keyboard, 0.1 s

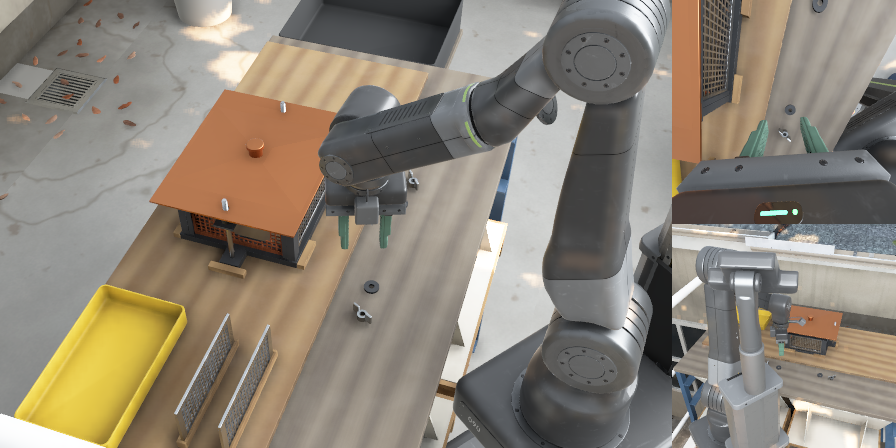R 34 943 849, 0 100 0, 100 0 3, 46. Camera 1894, -1 73 68, 100 1 0

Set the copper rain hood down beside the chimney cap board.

> a10 r16 w9 q6
